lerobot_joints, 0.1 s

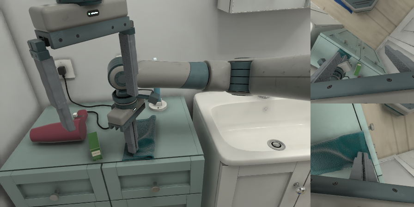R joints 63 32 -65 93 67 -100 37, 641 -193 34, 1 0 -100, -29 96 -1, 4. L joints 106 10 -84 98 107 -96 89, 520 -53 312, 0 0 -100, 0 100 0, 128. Torso joints 710. Camera 227 117 500, 60 -62 -51, -74 -67 -6
{"right_j1.pos": 63.3, "right_j2.pos": 32.2, "right_j3.pos": -65.1, "right_j4.pos": 93.1, "right_j5.pos": 67.2, "right_j6.pos": -100.3, "right_j7.pos": 37.0, "right_grip.pos": 3, "left_j1.pos": 106.4, "left_j2.pos": 10.0, "left_j3.pos": -84.5, "left_j4.pos": 97.7, "left_j5.pos": 107.1, "left_j6.pos": -95.9, "left_j7.pos": 89.4, "left_grip.pos": 100, "t1.pos": 710.3}

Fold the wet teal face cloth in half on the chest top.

{"right_j1.pos": 63.3, "right_j2.pos": 32.3, "right_j3.pos": -65.0, "right_j4.pos": 93.1, "right_j5.pos": 67.2, "right_j6.pos": -100.3, "right_j7.pos": 36.9, "right_grip.pos": 30, "left_j1.pos": 106.4, "left_j2.pos": 10.0, "left_j3.pos": -84.5, "left_j4.pos": 97.7, "left_j5.pos": 107.1, "left_j6.pos": -95.9, "left_j7.pos": 89.4, "left_grip.pos": 100, "t1.pos": 710.3}
